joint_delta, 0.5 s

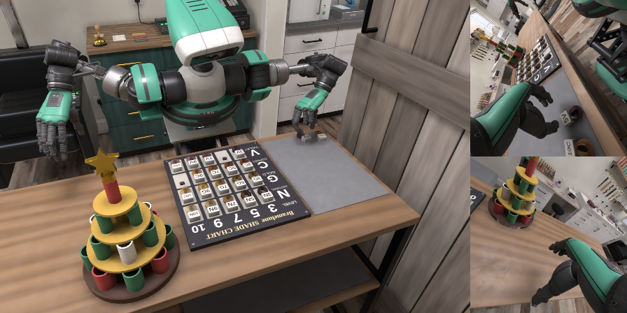R joints 79 131 -32 129 106 -73 35, 367 -436 1023, 1 -1 -100, 92 -38 1, 96, tips 15 -12 123, 21 106 124, 4 106 125, -13 107 122, -28 104 102. L joints 128 103 -87 131 124 -79 -53, 377 284 925, 18 3 -98, -15 99 0, 38, tips 15 -20 124, 23 -73 125, 7 -73 125, -10 -40 66, -22 -40 59. Torso joints 115. Base. Camera 1183 -271 1503, -75 28 -60, 35 94 0

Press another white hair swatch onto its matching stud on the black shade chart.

R501501501500500499500500 L503531493499504486475501t500500500i500500500m500500500r500500500l500500500 B500500500
